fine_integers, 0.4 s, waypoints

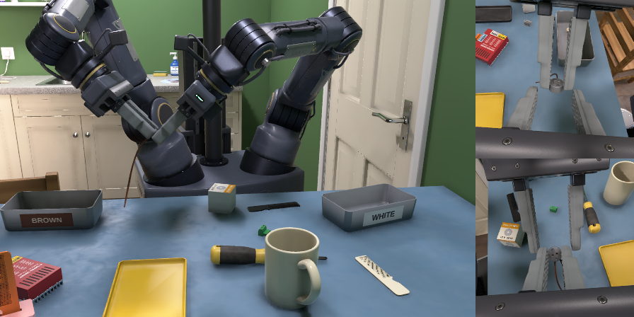R 418 -247 1113, 24 67 -71, 94 -34 0, 15. L 427 -224 1105, -24 -66 -71, -94 34 0, 40. Base. Camera 1216 -346 1304, -90 31 -30, 32 95 0
41763,-24738,111252,-20906,-14648,-8619,1514,42705,-22360,110467,13982,-19978,5751,4013,0,0,0

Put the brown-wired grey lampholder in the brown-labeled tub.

41757,-24729,111256,-20906,-14647,-8619,13,42550,-22790,110078,13984,-19984,5759,13,18,3,5
